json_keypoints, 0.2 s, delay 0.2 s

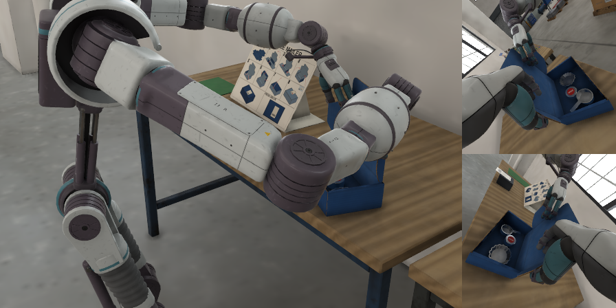R 728 -133 1012, 21 9 -97, 13 98 12, 56, tips 20 19 153, 30 96 154, 6 95 155. L 729 128 1014, 22 -9 -97, -14 98 -12, 56, tips 20 -19 154, 30 -96 155, 5 -95 155. Base. Camera -28 -1406 1741, 22 86 -47, 97 -26 -2
{"right": {"points": [702.7, -143.4, 1129.2, 723.0, -170.2, 1007.9, 733.0, -95.7, 1016.8], "thumb": [20.1, 19.3, 153.2], "index": [29.7, 95.6, 154.4], "middle": [5.5, 95.2, 154.7]}, "left": {"points": [702.6, 138.4, 1131.0, 723.4, 165.3, 1009.8, 734.2, 90.5, 1019.0], "thumb": [19.9, -18.8, 153.8], "index": [29.6, -96.0, 154.7], "middle": [5.4, -94.6, 154.7]}, "base": [0.0, 0.0, 0.000]}

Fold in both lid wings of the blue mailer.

{"right": {"points": [700.7, -105.8, 1130.8, 706.6, -132.7, 1008.4, 734.2, -65.3, 1016.9], "thumb": [23.1, 22.0, 153.2], "index": [29.9, 94.8, 154.7], "middle": [5.3, 96.7, 154.8]}, "left": {"points": [701.1, 101.2, 1131.8, 707.6, 127.7, 1009.2, 735.9, 59.6, 1018.5], "thumb": [22.4, -21.3, 153.6], "middle": [5.2, -97.0, 154.8]}, "base": [-0.1, 0.0, 0.000]}
